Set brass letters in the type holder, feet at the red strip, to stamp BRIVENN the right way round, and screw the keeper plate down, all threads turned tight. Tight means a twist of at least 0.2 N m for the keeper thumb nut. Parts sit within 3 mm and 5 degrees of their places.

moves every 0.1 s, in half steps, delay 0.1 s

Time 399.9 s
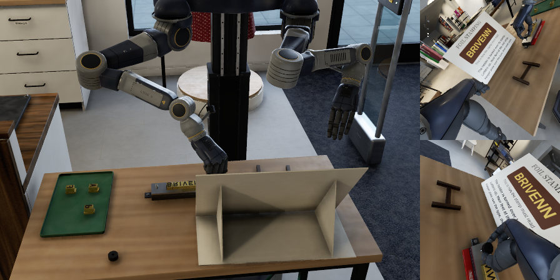C532 R503718537499600500577500436012t515527624i515562625m507545563r490543556l478542551e411644575 L601693569500600500544500590096t515512623i521394624m504394625r487393622l472396602e553635554

R502510502
R502510502
R502508502
R500506502
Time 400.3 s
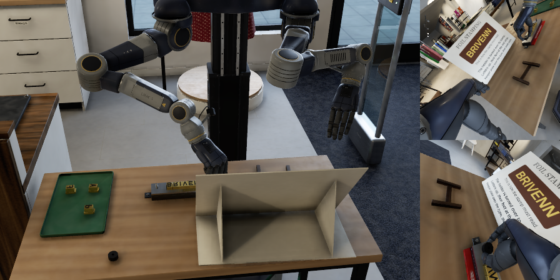C532 R503720537500600500577500436012t515527624i515562625m507545563r490543556l478542551e411646575 L601693569500600500544500590096t515512623i521394624m504394625r487393622l472396602e553635554

R500506502
R500506502
hold
hold
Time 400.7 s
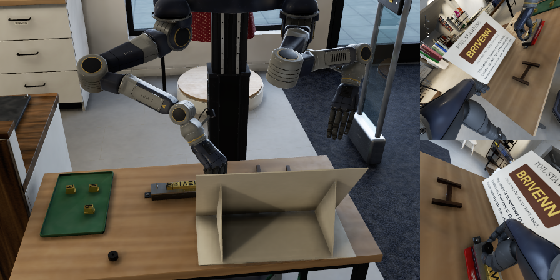C532 R503721537500600500577500436012t515527624i515562625m507545563r490543556l478542551e411647575 L601693569500600500544500590096t515512623i521394624m504394625r487393622l472396602e553635554

R500502502500518500500
R500504502500540500500
R500504502500560500500e520590526
R500502500500578500500
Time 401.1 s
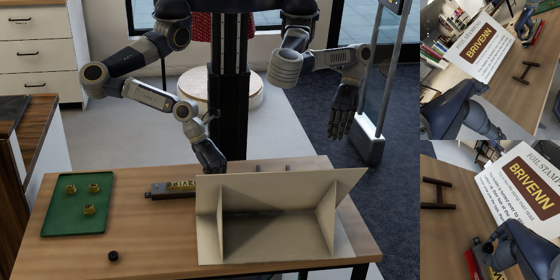C532 R503721537500600500567500426012t515527624i515562625m507545563r490543556l478542551e411655578 L601693569500600500544500590096t515512623i521394624m504394625r487393622l472396602e553635554

R500502500500586502500
R500502500500588502500e574590497
R500502502498588502500
R500502502498584502500e588564485
